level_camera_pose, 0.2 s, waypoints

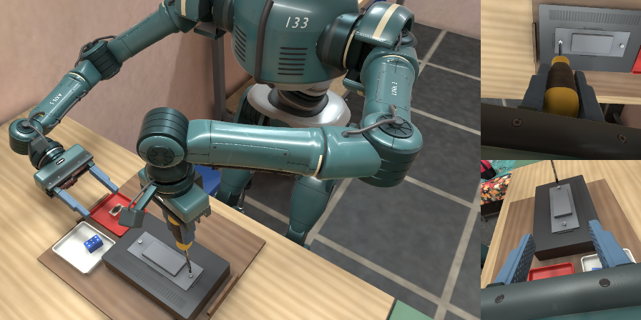R -289 638 500, 77 37 -52, -56 1 -83, 66. L -98 551 370, 0 100 0, -72 0 69, 29. Base. Camera 773, 0 72 69, 100 0 0
R428659375577537448444501417066 L475638343500600500428500569029 B500500500

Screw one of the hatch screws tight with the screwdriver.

L476637342500600500404500528000
